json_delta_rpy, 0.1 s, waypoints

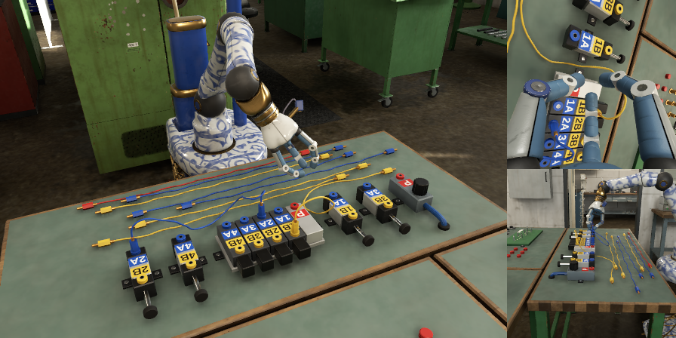R 630 61 167, 28 49 -82, 96 -21 20, 22, tips 0 -18 146, 17 10 147, -17 9 146. Base. Camera 1383 -368 701, -79 31 -53, 39 92 -3

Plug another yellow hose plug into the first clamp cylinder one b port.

{"arm": {"position": {"x": -16.4, "y": 39.4, "z": -4.4}, "rotation": {"roll": 2.9, "pitch": 8.8, "yaw": -7.3}, "thumb": {"thumb_x": 0.0, "thumb_y": -0.3, "thumb_z": 0.1}, "index": {"index_x": -0.1, "index_y": -0.1, "index_z": 0.0}, "middle": {"middle_x": 0.1, "middle_y": 0.6, "middle_z": -0.3}}, "base": {"forward": -0.1, "left": -0.1, "turn_left": 0.0}}
